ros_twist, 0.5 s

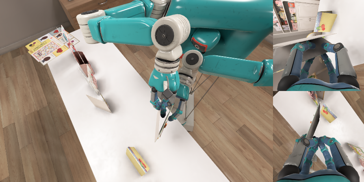R 502 -187 287, 43 3 -90, -57 -77 -30, 0, tips 0 -5 123, 7 0 123, 0 6 123, -6 0 123. L 495 -155 194, 83 -26 -49, -54 -58 -62, 24, tips 0 19 123, 19 0 123, 0 -19 123, -19 0 123. Camera 678 -204 683, -47 -15 -87, -20 98 -6

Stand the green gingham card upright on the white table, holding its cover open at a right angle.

right_twist: {linear: {x: 0.000, y: 0.000, z: 0.000}, angular: {x: 0.00, y: 0.00, z: 0.00}}
right_gripper: {position: 0.000}
right_thumb: {thumb_x: 0.000, thumb_y: 0.000, thumb_z: 0.000}
right_index: {index_x: 0.000, index_y: 0.000, index_z: 0.000}
right_middle: {middle_x: 0.000, middle_y: 0.000, middle_z: 0.000}
right_ring: {ring_x: 0.000, ring_y: 0.000, ring_z: 0.000}
left_twist: {linear: {x: 0.000, y: 0.000, z: 0.000}, angular: {x: 0.00, y: 0.00, z: 0.00}}
left_gripper: {position: 0.013}
left_thumb: {thumb_x: 0.000, thumb_y: -0.014, thumb_z: 0.000}
left_index: {index_x: -0.014, index_y: 0.000, index_z: 0.000}
left_middle: {middle_x: 0.000, middle_y: 0.011, middle_z: -0.001}
left_ring: {ring_x: 0.011, ring_y: 0.000, ring_z: -0.001}
